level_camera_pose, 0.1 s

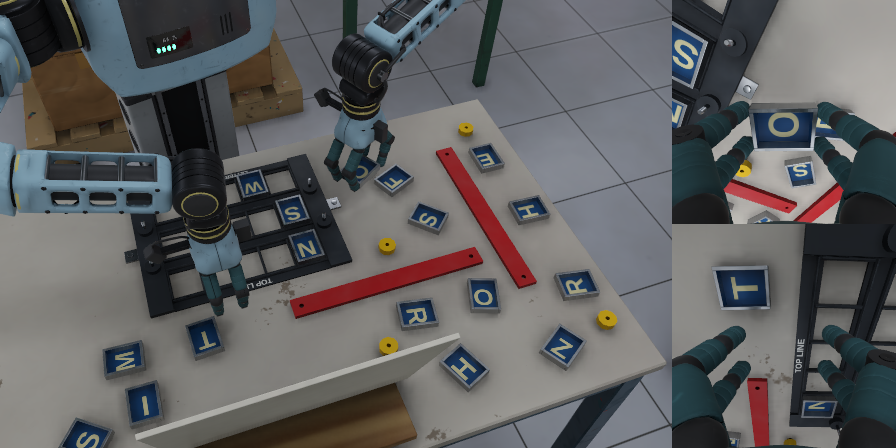R -170 830 555, 0 100 1, -36 -1 93, 65, tips 19 -41 131, 19 41 131, -19 41 131, -19 -41 131. L 39 828 790, 1 100 1, 64 -1 76, 55, tips 19 35 131, 19 -37 131, -19 -36 131, -19 36 131. Base. Camera 900, 0 78 63, 100 0 0
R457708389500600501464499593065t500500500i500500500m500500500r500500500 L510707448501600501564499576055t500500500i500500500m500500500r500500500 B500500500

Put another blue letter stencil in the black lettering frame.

R451711376500600500463500593066i500501500m500501500 L495707437500600500539500592040t500497500i500504500m500505499r500495499
